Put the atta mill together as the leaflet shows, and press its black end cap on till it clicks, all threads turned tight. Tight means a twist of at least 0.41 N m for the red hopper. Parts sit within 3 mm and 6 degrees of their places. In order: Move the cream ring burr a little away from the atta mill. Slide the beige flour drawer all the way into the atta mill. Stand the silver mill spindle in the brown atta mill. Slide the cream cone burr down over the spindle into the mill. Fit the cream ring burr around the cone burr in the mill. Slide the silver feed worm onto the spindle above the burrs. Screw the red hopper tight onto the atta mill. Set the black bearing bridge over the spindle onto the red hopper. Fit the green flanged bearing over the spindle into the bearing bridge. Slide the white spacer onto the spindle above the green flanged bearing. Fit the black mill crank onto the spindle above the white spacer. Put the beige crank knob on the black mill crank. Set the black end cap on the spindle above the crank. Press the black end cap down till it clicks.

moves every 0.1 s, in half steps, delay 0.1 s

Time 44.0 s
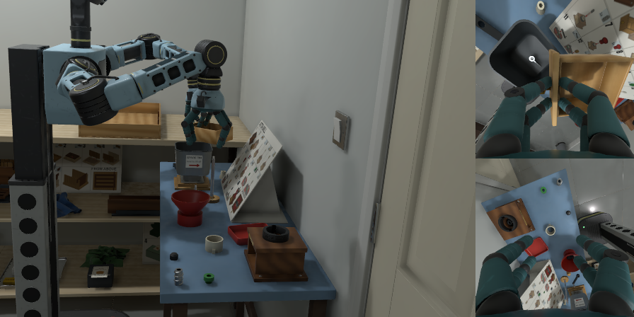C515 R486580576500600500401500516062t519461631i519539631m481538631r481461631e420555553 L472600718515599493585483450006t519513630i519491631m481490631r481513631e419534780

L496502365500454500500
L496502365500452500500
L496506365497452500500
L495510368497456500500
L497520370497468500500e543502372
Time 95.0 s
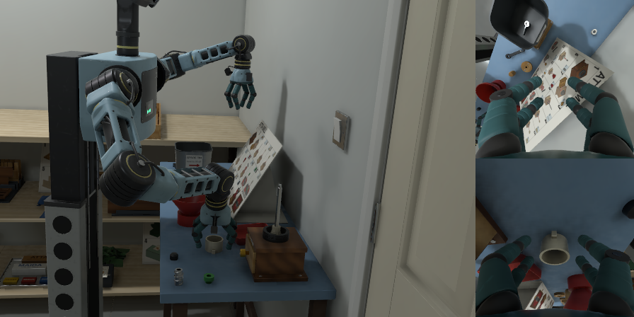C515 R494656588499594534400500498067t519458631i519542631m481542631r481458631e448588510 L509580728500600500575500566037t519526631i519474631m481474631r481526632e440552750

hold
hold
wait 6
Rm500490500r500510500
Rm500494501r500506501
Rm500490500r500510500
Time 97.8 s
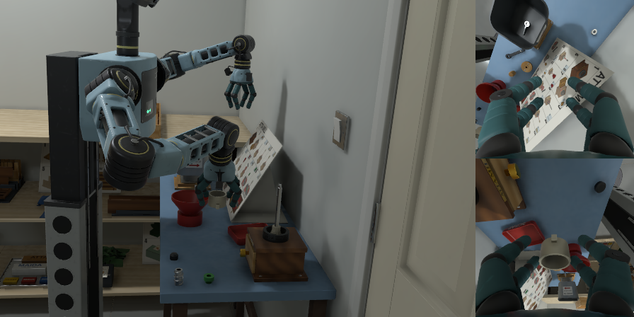C515 R496617586498592539400500494067t519458631i519542631m481531631r481469631e451575505 L509580728500600500575500566037t519526631i519474631m481474631r481526632e440552750

R557390469508496501500
R571402461507496500500
R583418454507496500500
R591432448506496501500
R599444445506496501500
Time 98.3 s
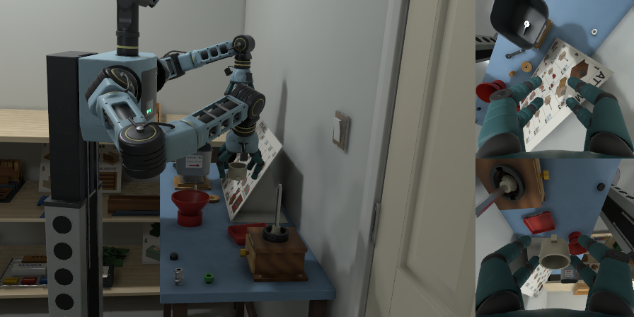C515 R512597578496590543400499491067t519458631i519542631m481531631r481469631e459570507 L509580728500600500575500566037t519526631i519474631m481474631r481526632e440552750

R603454444506496501500
R606466442506496501500
R602482443504496499500
R576528458504498499500
R543576475502498499500
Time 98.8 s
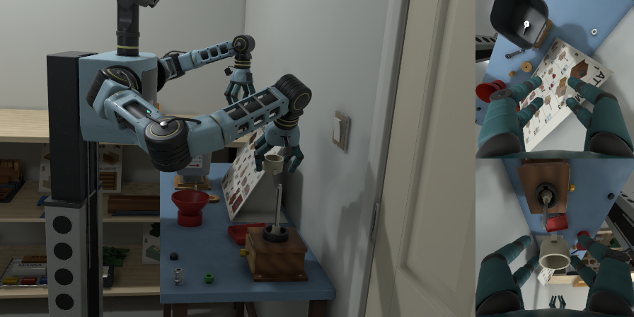C515 R535591566493588547401499487067t519458631i519542631m481531631r481469631e471567514 L509580728500600500575500566037t519526631i519474631m481474631r481526632e440552750

R514612489
R501626494
R498630497
R498624497
R497606500
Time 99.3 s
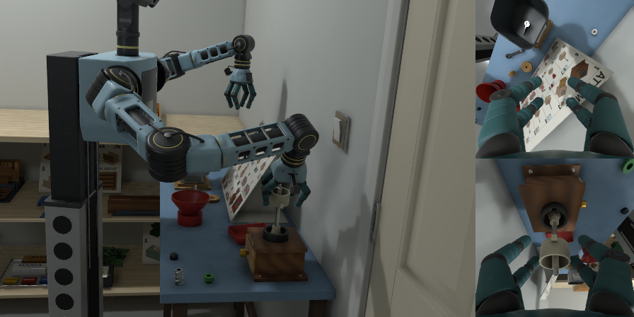C515 R537617565492588547401499487067t519458631i519542631m481531631r481469631e469576516 L509580728500600500575500566037t519526631i519474631m481474631r481526632e440552750

R497582500
R497548500
R496522498
hold
hold
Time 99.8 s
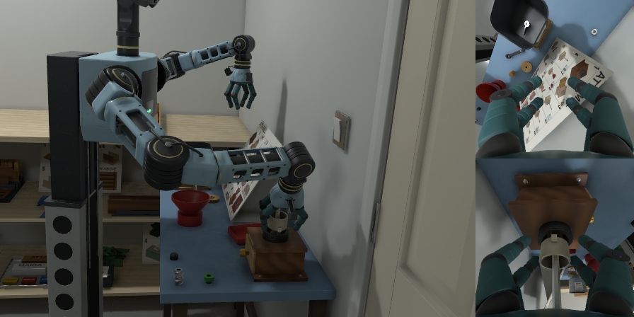C515 R537628565493588547401499487067t519458631i519542631m481531631r481469631e467579517 L509580728500600500575500566037t519526631i519474631m481474631r481526632e440552750

hold
R498498501504500499500
R497500502507500500500
R497504502
R497506500
R497508500
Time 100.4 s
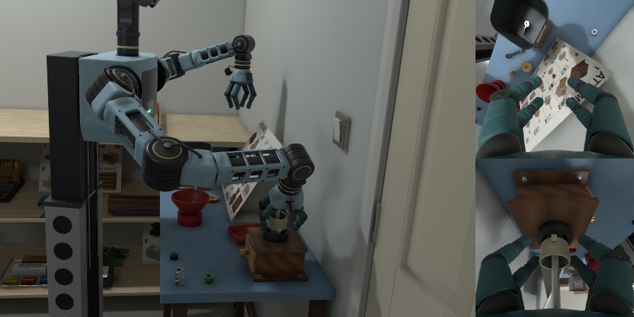C515 R537629565493586550401499487067t519458631i519542631m481531631r481469631e467580517 L509580728500600500575500566037t519526631i519474631m481474631r481526632e440552750

R497508500
R497506500
R499506498
hold
R498504497497500500500
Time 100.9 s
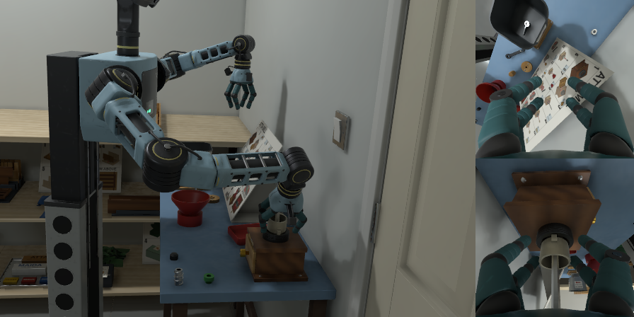C515 R537630565493586550401499487067t519458631i519542631m481531631r481469631e467580517 L509580728500600500575500566037t519526631i519474631m481474631r481526632e440552750

R497502500492500499500
R498500501486500498500
R498500504482500496500
R496500505480500497500
R496500505486500498500
